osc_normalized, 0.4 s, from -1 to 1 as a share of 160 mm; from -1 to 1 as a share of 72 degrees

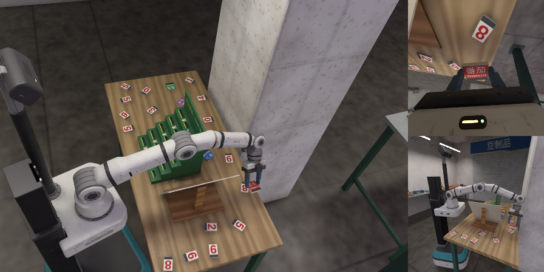R 740 -269 113, -22 -46 -86, 98 -12 -18, 57. Base. Camera -121 -819 1572, 43 48 -77, 82 -56 11

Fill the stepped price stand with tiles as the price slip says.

[-0.125, 0.382, 0.624, -0.066, 0.266, 0.298, 0.15, 0.000, 0.000, 0.000]
